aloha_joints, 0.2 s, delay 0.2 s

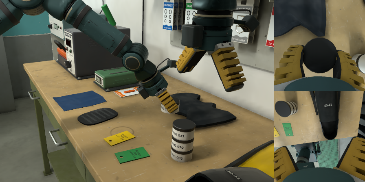R joints -2 25 -9 76 -17 77 -2, 584 -311 283, 0 0 -100, 0 -100 0, 87. L joints -19 54 -3 82 -42 20 29, 718 -31 99, 54 -20 -82, -34 -94 0, 54. Torso joints 108. Camera 233 -646 439, 47 80 -36, 86 -51 0
[-0.336, 0.935, -0.048, 1.425, -0.732, 0.341, 0.511, 0.62, -0.035, 0.441, -0.154, 1.329, -0.289, 1.348, -0.043, 1.00, 0.108]

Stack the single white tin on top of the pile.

[-0.404, 0.905, 0.069, 1.391, -0.727, 0.472, 0.462, 0.51, -0.034, 0.441, -0.154, 1.332, -0.290, 1.345, -0.043, 1.00, 0.109]
